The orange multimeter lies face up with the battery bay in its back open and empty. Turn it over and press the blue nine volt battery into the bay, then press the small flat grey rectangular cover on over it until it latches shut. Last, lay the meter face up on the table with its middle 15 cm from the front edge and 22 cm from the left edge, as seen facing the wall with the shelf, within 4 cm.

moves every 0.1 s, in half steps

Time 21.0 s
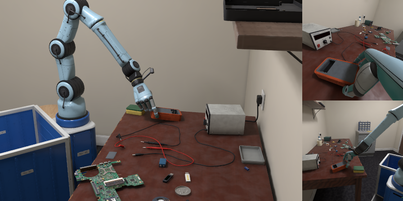C521 R505680681542590505513500401054t519508648i518605649m508554574r488551567l474549561e399556738

Rt500495500i500505500m500500501r500500501
Rt500490500i500508500m500499506r500499502l501497503
Rt500490500m500499507r500498507l501498506
Rt499495500i500503500m500500507r500498505l500499505
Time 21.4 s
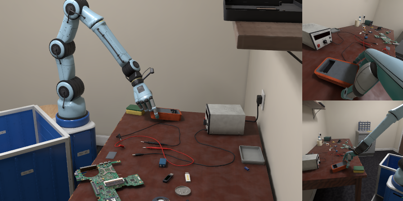C521 R505680681542590505513500401067t518498648i518613649m508553581r488549571l475547565e399556738

Rm500500507r500497505l500500503
Rt500502500m500499506r500498504l500500502
R497494500t500501500
R490482498r500500502l500500502
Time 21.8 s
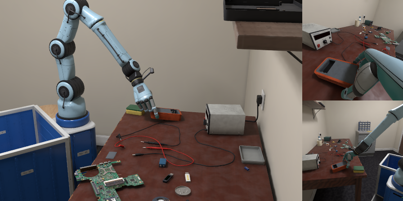C521 R505680681542590505513500401066t518499648i518613649m508552587r489547576l474547567e399556738

R483462491500498500500t500503500i500497500m499500501r500501503l501499503
R475442479499494499500t500506500i500493500
R477432455496486496500t500509500i500491500m500500501
R484436425492478491500t500510500i500490500
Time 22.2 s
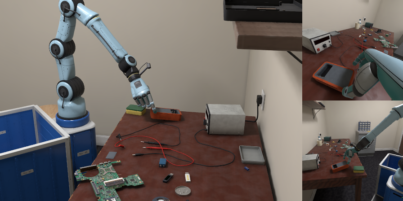C521 R501671677543590506517499401054t518506648i518604649m507552588r489548579l475546570e393553740

R494450401489470491500t500511500i500490500
R503466390488466490500t500511500i500489500
R508478386486464491500t500510500i500489500
R511484377483462491500t500509500i500495500
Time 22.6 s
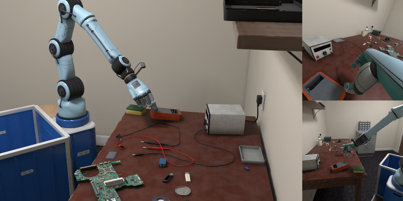C521 R502665662546588509533492406036t518518648i518592649m508552589r489548579l475546570e391556737

R511488366482460492500t500502500i500495500
R511492357482458495500t500503500
R511496352482456498500t500501500i500496500m500500499
R514500349483454500500t501507499i501493499m500500497r500500498l500501498
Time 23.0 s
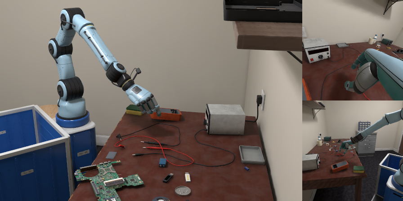C521 R504664637545588512556482419028t518523648i518587649m508552588r489548579l475546570e395568729

R517502349486454502500t500501500i500500499m499500500r499500500l500500501e562548373
R520506349489454505500i500502500m500500501l500500501e565542359
R520510352490456507500r500500501
R518516356493458510500
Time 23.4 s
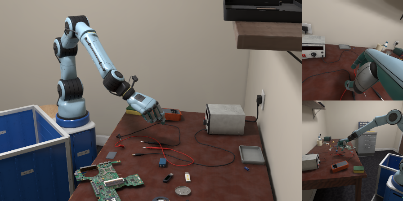C521 R506665614538591517575480437028t518524648i518588649m508552588r488548579l475546571e405575707

R517520363497460511500
R515522370498462513500
R516524377501464513500
R515526384504466513500
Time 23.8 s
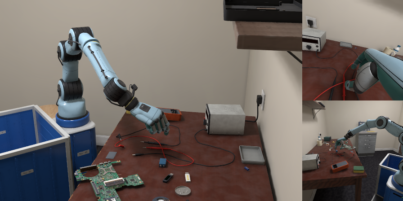C521 R508667596528593523587485453028t518524648i518588649m508552588r488548579l475546571e414586684

R513526394505470511500
R513526403505472511500
R512524411505474509500
R511524421505476509500
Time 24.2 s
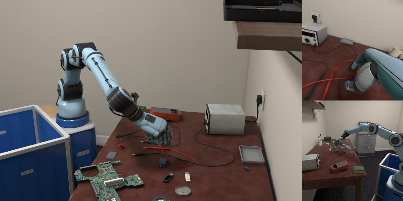C521 R510672578517594530595493470028t518524648i518588649m508552588r488548579l475546571e422601664

R508522432507480507500
R509520442505482506500
R509518445505484506500
R509518451505484506500
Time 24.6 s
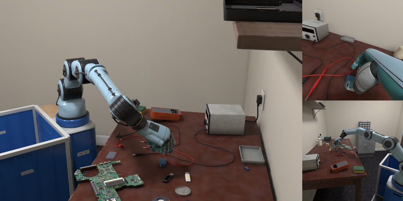C521 R511675569510593534598497480028t518524648i518588649m508552588r488548579l475546571e427617650

R506516456504486504500
R504514466504488504500
hold
R502506490
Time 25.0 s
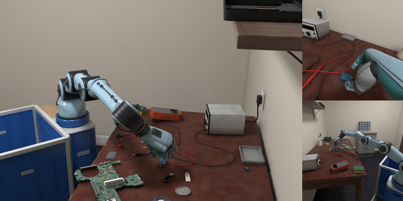C521 R511677564505593536599500485028t518524648i518588649m508552588r488548579l475546571e431635641

hold
hold
hold
R500514500
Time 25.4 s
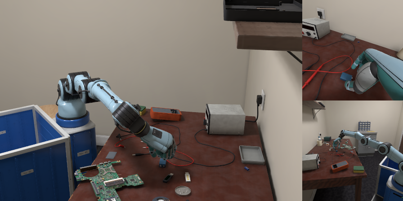C521 R511677563505593537599500486028t518524648i518588649m508552588r488548579l475546571e431637640

R501528499
R503546500
R503552503500498500500
R503544506
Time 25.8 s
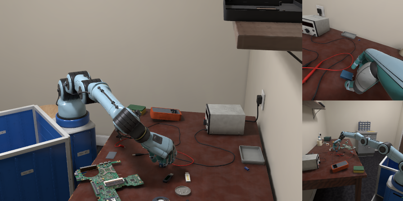C521 R512683563505593537599500486028t518524648i518588649m508552588r488548579l475546571e431638640

R501532507
hold
hold
hold
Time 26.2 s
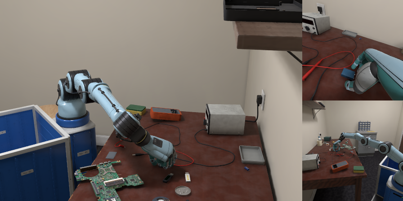C521 R512687564505593537599500487028t518524648i518588649m508552588r488548579l475546571e431637641

hold
Rt500504500i500497500
Rt500506500i500495500
hold
Rt500505500i500495500
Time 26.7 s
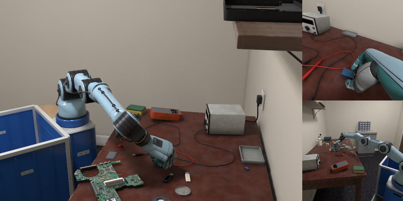C521 R512687564505593537599500487021t518529648i518583649m508552588r488548579l475546571e431637641

Rt500504500i500495500
Rt499504500i499495500
Rt499505500i499495500
Rt499505500i500495500
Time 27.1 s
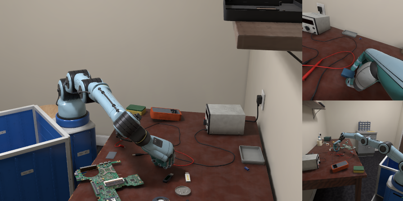C521 R512687564505593537599500487014t518533648i518578649m508552588r488548579l475546571e431637641

Rt500505500i501494500
Rt500502500i501494500
Rt500504499i501496499r500500499
R500502500t500506498i500496498m500500497r500500497l501501497
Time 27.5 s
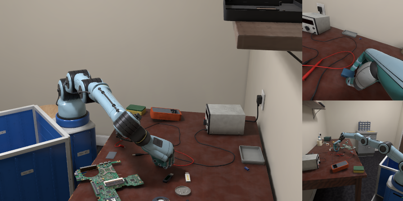C521 R512687564505593537599500487011t518534649i519575650m508552588r488548578l475546571e431637641

Rt500505498m500500496r500500496
Ri500497499l501500497
Rm500500496r500501497l500500497
hold
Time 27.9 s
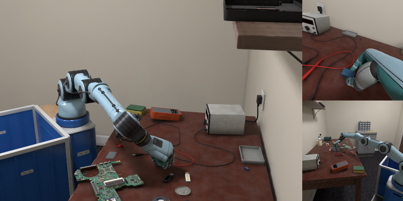C521 R512687564505593537599500487011t519535648i518575649m508552583r489548574l475547566e431637641

hold
R500494500
R499486501500502500500
R494476500494508503500
R489470500489514505500
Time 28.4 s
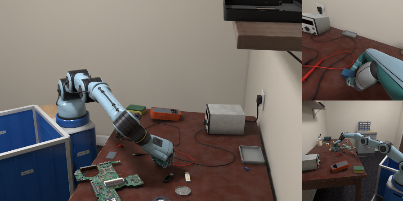C521 R512686564505593537599501486011t518535648i518575649m508552582r489549573l475547566e431636641

R482472501481522509500
R477480502476528515500e480368566
R472484502473534518500
R470486503468536519500
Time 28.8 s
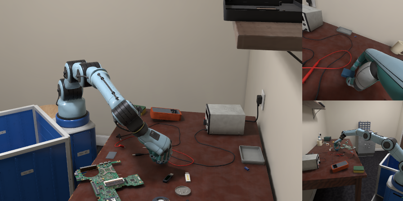C521 R509682564503596526596505472011t518535648i518575649m508552582r489549573l475547566e428618650

R467486503468536519500i501495499m500500499r499501499l500501499
R467486503468536519500t501505499r499501498
R469486502468536519500m500500498
R472488502468536519500r500500498l501500499
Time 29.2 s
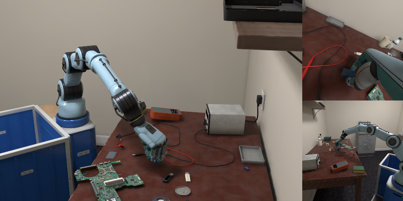C521 R503681563497599511587508452011t518535648i518575649m508552581r488549572l474548565e426602662

R472488502468536519500
R472488502468536519500
R473488501468536519500
R473490501468536519500
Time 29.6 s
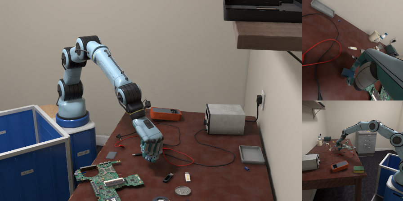C521 R498679563487599496575507434011t519535648i518575649m508552580r488549571l475548564e425593672

R476490501468536519500
R477490502468534522500
R484494501468528525500
R490498501467520529500
